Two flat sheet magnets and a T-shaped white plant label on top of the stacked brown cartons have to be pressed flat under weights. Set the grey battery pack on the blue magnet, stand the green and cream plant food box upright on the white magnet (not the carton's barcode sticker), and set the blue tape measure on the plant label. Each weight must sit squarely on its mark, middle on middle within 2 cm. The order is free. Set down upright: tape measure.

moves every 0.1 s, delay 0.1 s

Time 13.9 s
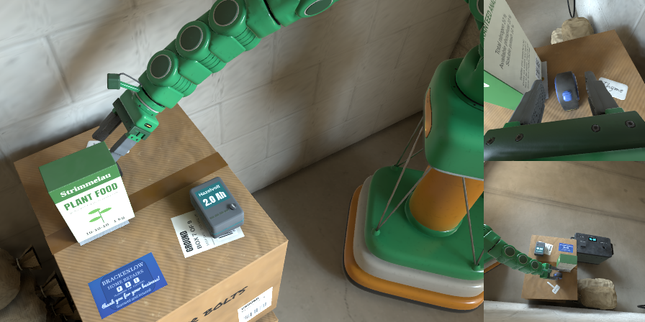C552 R428687403430559460450500587059e531611439

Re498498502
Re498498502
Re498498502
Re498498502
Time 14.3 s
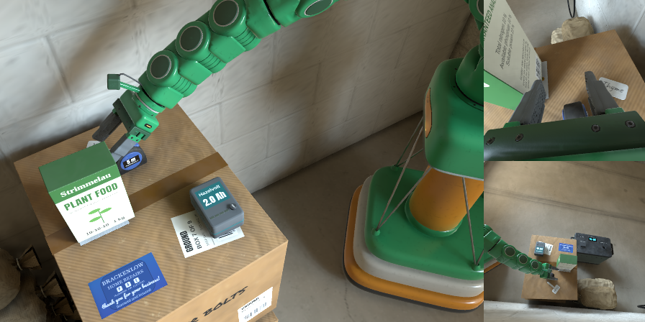C552 R428687403430559460450500587059e531611439

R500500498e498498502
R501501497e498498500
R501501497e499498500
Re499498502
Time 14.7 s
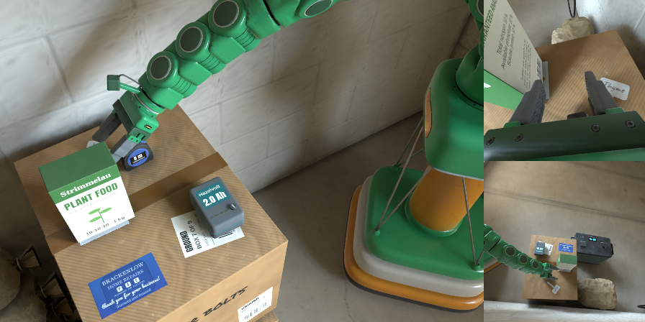C552 R428687402430559459450500586059e531611439

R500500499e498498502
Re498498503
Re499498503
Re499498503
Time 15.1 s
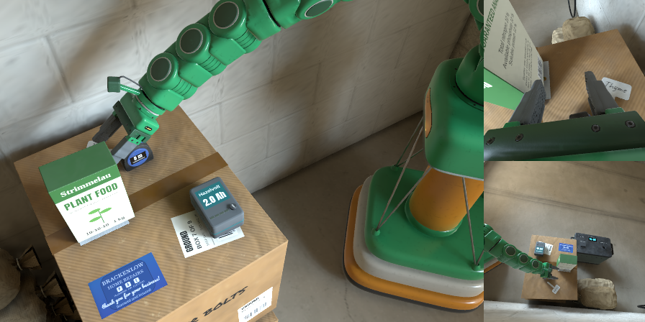C552 R428687401430559460450500586059e531611438

Re499498503
Re499498503
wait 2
R508500508500499500515
R517502516e515498505
R522509519501497499500e515499504
R521514520501495499500e510502506
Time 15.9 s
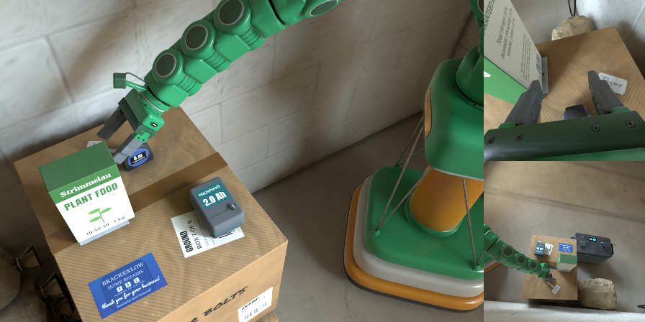C552 R433689406431559459449500586074e536611440

R513519514e501507507
R505524506500498500500e494512506
R500524502e489512504
R498520499e488510502
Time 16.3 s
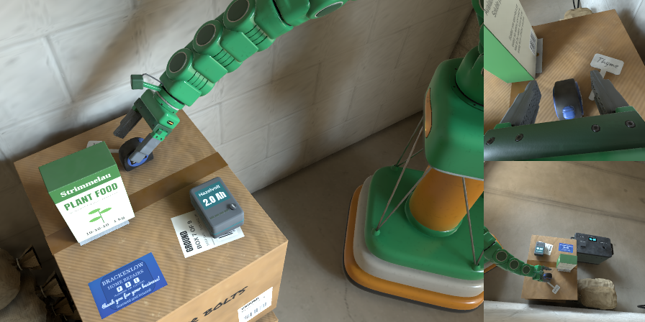C552 R437697411433560456445500583074e535616443

R496514498e490507501
R497511497e492505501
hold
R500501500
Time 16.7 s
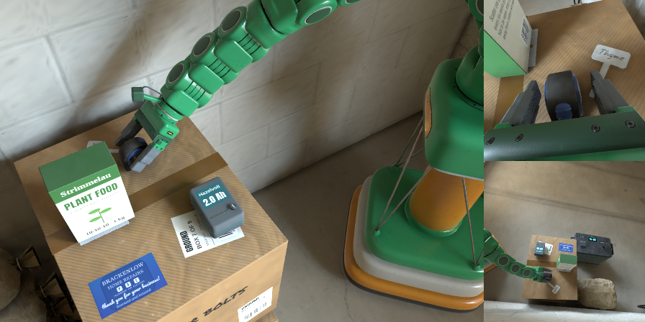C552 R436704410433560456445500583074e532618443

hold
R500499500500500500494
hold
hold
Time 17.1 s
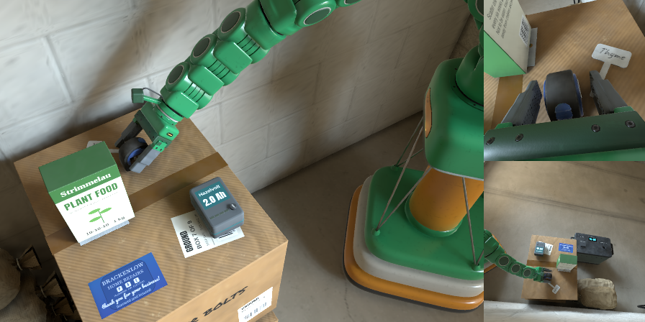C552 R436704410433560456445500583068e532618443

R500500500500500500494
hold
R500500500500500500494
hold
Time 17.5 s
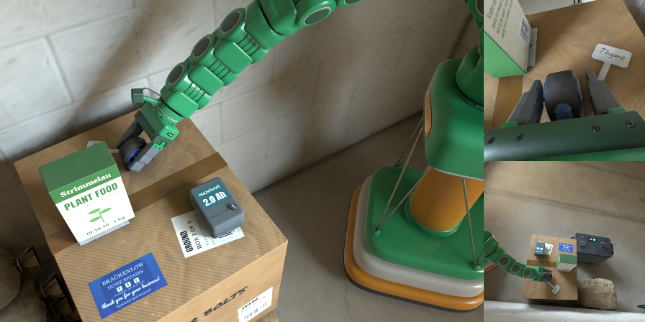C552 R436704410433560456445500583056e532618443

R500499500500500500494
hold
R500500500500500500494
hold
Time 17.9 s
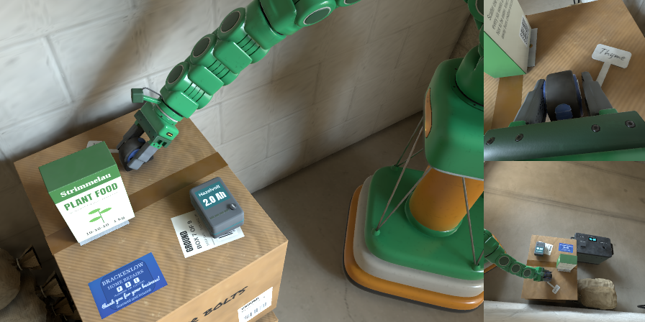C552 R436704410433560456445500583044e532618443

R500500500500500500494
hold
R500499500500500500494
hold
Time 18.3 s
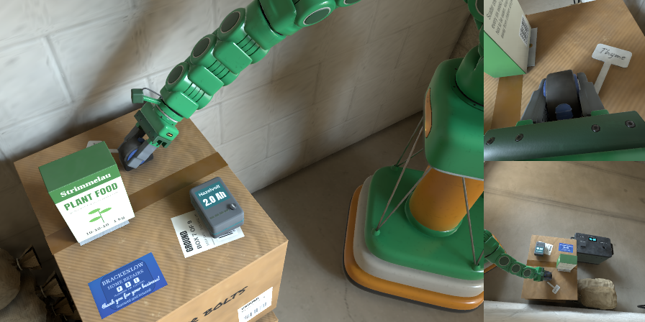C552 R436704410433560456445500583036e532618443

hold
R501497500
R501491500500500500494
R499486500
R498482501
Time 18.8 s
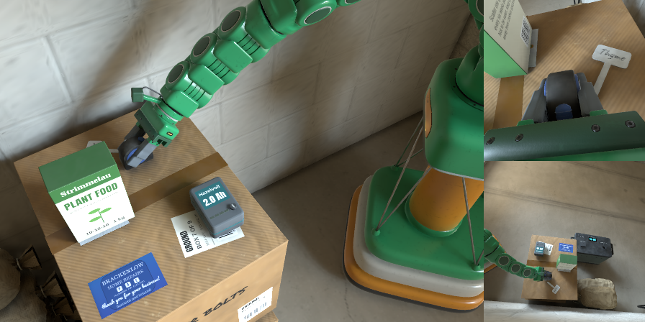C552 R436701410433560456445500583036e532615442

R497482502
R495484504
R496489502
hold
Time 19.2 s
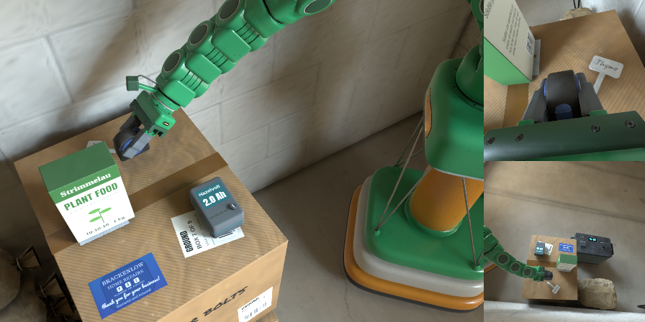C552 R434694411433560456445500583036e531610442

hold
R500499499
hold
R496498501500501500500
